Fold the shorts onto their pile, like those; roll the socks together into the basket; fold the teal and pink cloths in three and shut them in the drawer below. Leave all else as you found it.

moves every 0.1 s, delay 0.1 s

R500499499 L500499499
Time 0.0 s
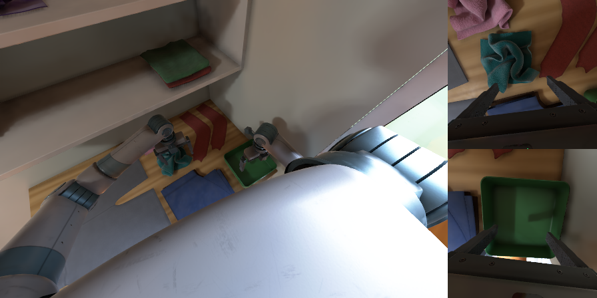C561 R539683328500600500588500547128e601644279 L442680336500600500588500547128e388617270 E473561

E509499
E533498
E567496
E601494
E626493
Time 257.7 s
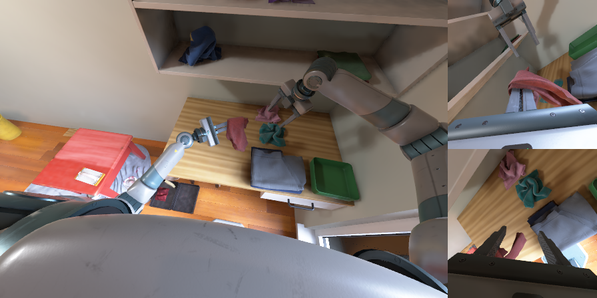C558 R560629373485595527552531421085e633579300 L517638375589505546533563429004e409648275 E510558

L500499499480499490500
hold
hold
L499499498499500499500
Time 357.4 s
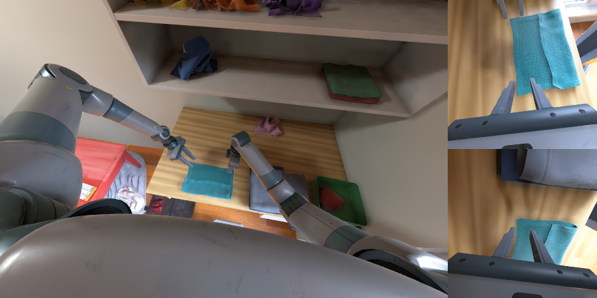C558 R509702342486599495484492402040e566646275 L455702351542590487484494402040e390567339 E510558

hold
hold
hold
hold
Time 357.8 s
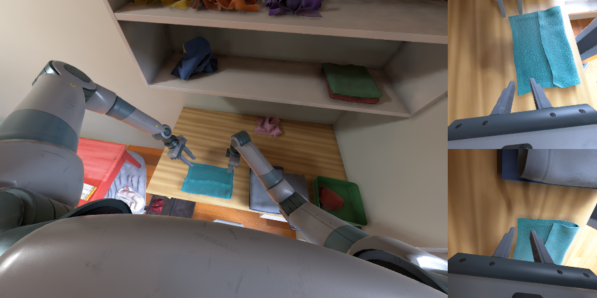C558 R509702342485599495483493402040e567646275 L455702352540590487483493402040e392566341 E510558

hold
R501499499 L501498500
hold
hold
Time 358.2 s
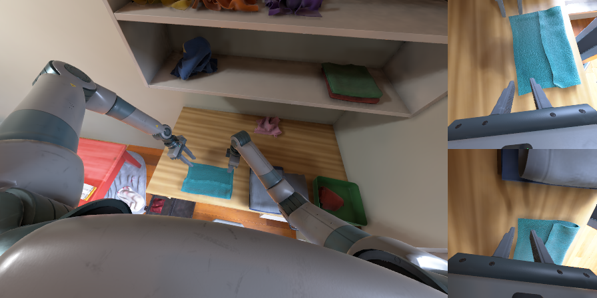C558 R509702342485599495483493402040e566646275 L455702352540591487483493402040e392566341 E510558

hold
R501504500 L502503499e496509496
R501508501 L502507499
R501513501 L503512499
R501515501 L503513500
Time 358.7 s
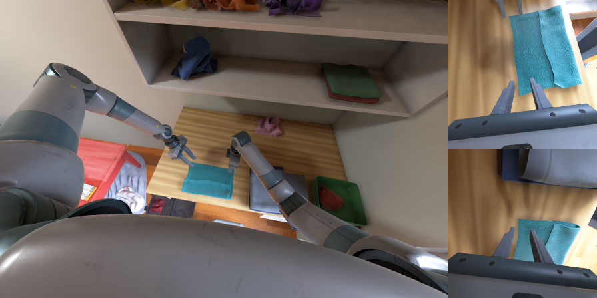C558 R509704343485599495483493402040e566646275 L455704352540591487483493402040e392569340 E510558

R501515501 L503513501e499520495
R501513501 L503511500
L501507500
hold
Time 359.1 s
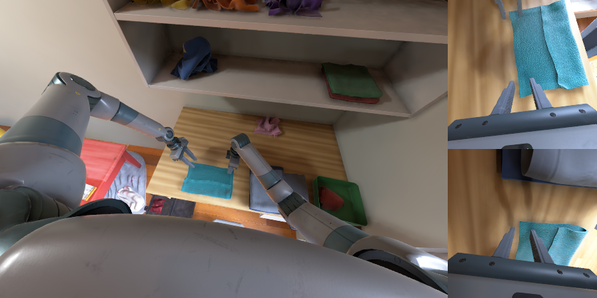C558 R509709343485599495483493402040e565646275 L456708352540591487483493402040e392573339 E510558

R501500499
L501499499
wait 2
R501500499 L501500499
R501501499
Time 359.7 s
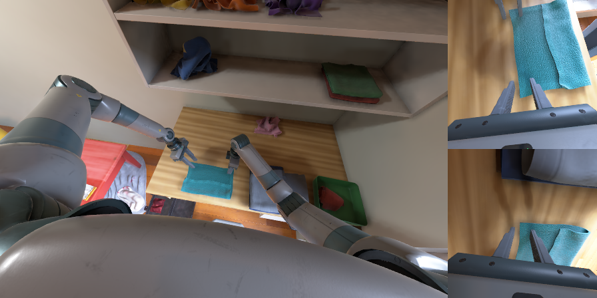C558 R509710344485599495483493402040e565646275 L456709352540591487483493402040e392574338 E510558

R501502499 L501500499
R500502499 L501500499
R500503499
L501500499
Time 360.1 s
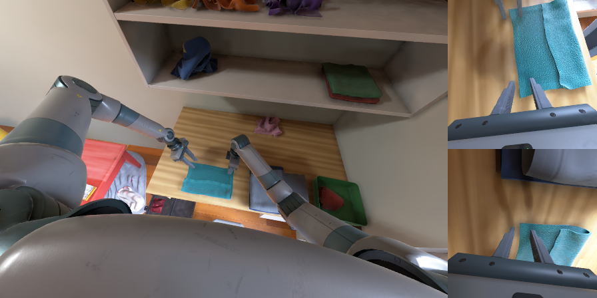C558 R509710344485599495483493402040e565646275 L456709353540591487483493402040e392575338 E510558

L501500499
R500502499500500501494 L500501499500500500494
R500502498 L500500498
R500502497500500501495 L500500497500500500494
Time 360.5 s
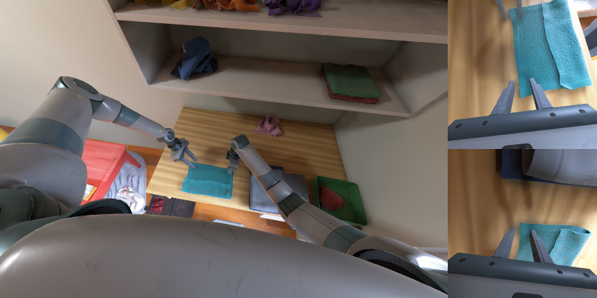C558 R509711344486599496483493402034e565646275 L456710353540590487483493402034e392575339 E510558

R500502496 L500500496
R500502495500500500494 L500500495500500500495
R500502494 L500500495
R500502494500500500494 L500501495500500500494
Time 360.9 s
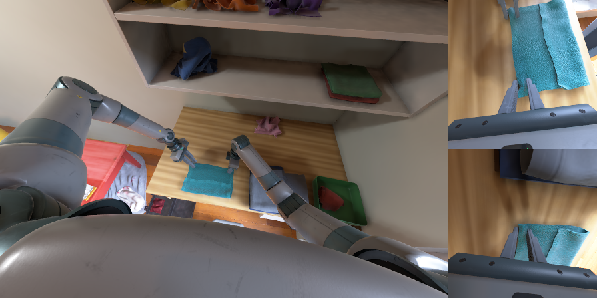C558 R509711343485599496483493402023e565646274 L456710352541590487483493402023e391575338 E510558

R500502494 L500501495
R500502495500500500494 L500501495500500500494
R500502495 L499501494
R500502495500500500497 L500501495500500500497
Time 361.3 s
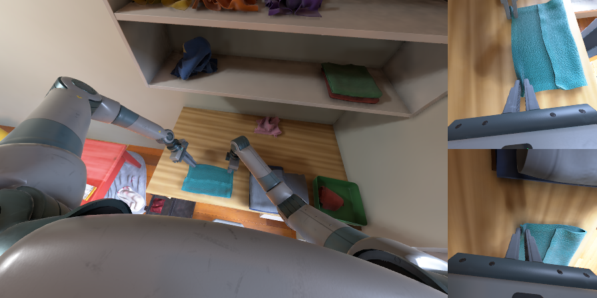C558 R509711342485599496483493402011e565647274 L455710351541590487483493402011e391575338 E510558

R500502494 L499501494
R501503495500500500495 L500501494500500501495
R501502494 L500501494
R501502494 L500501494
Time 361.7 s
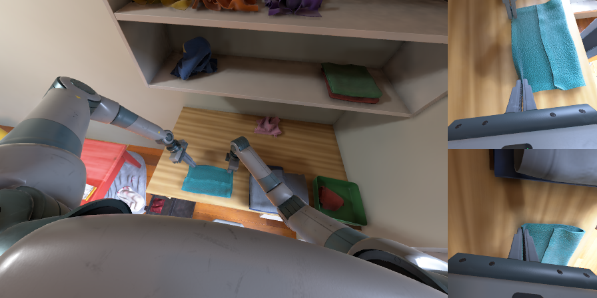C558 R508710341485599496483493402004e566647273 L455710350541590487484493402004e391575338 E510558

hold
hold
R501503497
hold
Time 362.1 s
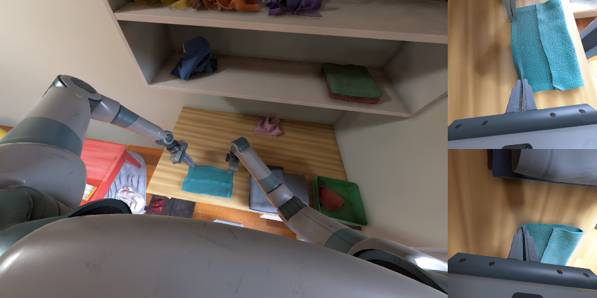C558 R508710340485599496483493402004e566648272 L455710349541590487484493402004e391574338 E510558

R501502497
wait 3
R500497494501501500500 L499496494501501500500
R500492490502501499500 L498491490502501500500e492493497
R500484486503500499500 L498484486503500499500e489485497
R500478484503500499500 L498478485504500499500e488482497
